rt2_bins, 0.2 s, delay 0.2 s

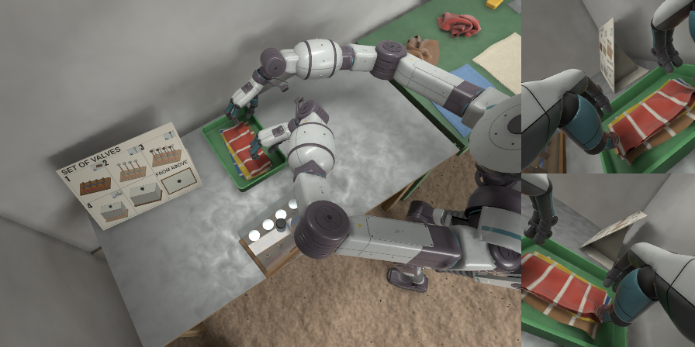R 983 -20 118, 13 20 -97, 56 79 24, 37, tips 21 29 153, 30 87 155, 6 87 154. L 837 89 119, 24 18 -96, -68 -67 -29, 40, tips 21 -28 153, 29 -88 154, 6 -88 154. Base. Camera 520 630 1268, 23 -36 -91, -91 -42 -6

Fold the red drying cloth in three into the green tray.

0 127 126 138 128 128 128 160 128 128 128 128 128 128 128 128 128 126 126 139 128 128 128 149 128 130 128 128 127 128 128 127 128 128 128 128
